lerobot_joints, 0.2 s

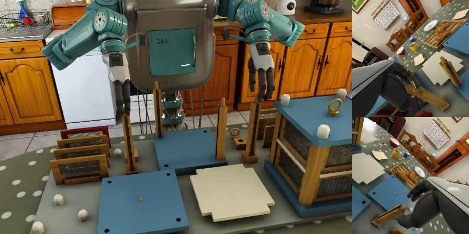R joints 70 37 -49 101 43 -91 45, 584 -205 256, 0 0 -100, 100 0 0, 50, tips 15 14 124, 21 79 125, 4 79 125. L joints 77 35 -59 100 45 -89 51, 587 172 256, 0 0 -100, -100 1 0, 50, tips 16 -14 124, 21 -79 125, 4 -79 125. Torso joints 298. Base. Camera 1289 -180 591, -87 14 -48, 17 98 -3
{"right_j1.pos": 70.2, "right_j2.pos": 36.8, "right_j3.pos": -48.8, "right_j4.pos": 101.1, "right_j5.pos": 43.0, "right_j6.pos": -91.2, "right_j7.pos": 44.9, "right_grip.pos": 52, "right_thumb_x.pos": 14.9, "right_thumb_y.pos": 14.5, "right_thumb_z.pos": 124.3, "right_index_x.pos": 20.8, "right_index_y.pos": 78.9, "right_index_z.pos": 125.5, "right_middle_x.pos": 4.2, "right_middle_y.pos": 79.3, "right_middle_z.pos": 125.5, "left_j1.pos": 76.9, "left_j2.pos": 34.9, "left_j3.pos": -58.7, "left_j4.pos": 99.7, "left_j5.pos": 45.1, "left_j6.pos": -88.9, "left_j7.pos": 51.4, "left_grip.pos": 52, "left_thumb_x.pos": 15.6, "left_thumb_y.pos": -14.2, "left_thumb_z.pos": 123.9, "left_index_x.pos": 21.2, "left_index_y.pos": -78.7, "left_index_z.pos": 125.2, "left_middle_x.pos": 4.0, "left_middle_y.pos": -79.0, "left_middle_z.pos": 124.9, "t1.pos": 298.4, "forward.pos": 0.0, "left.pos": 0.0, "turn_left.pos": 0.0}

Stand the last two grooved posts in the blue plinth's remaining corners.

{"right_j1.pos": 65.7, "right_j2.pos": 37.4, "right_j3.pos": -50.3, "right_j4.pos": 101.0, "right_j5.pos": 39.9, "right_j6.pos": -86.5, "right_j7.pos": 45.7, "right_grip.pos": 43, "right_thumb_x.pos": 14.9, "right_thumb_y.pos": 19.5, "right_thumb_z.pos": 124.3, "right_index_x.pos": 20.8, "right_index_y.pos": 73.9, "right_index_z.pos": 125.5, "right_middle_x.pos": 4.2, "right_middle_y.pos": 74.3, "right_middle_z.pos": 125.5, "left_j1.pos": 73.5, "left_j2.pos": 35.9, "left_j3.pos": -61.6, "left_j4.pos": 99.6, "left_j5.pos": 42.3, "left_j6.pos": -84.0, "left_j7.pos": 52.9, "left_grip.pos": 44, "left_thumb_x.pos": 14.6, "left_thumb_y.pos": -18.2, "left_thumb_z.pos": 123.9, "left_index_x.pos": 21.2, "left_index_y.pos": -73.7, "left_index_z.pos": 125.2, "left_middle_x.pos": 4.0, "left_middle_y.pos": -75.0, "left_middle_z.pos": 124.9, "t1.pos": 298.2, "forward.pos": 0.0, "left.pos": 0.0, "turn_left.pos": 0.0}
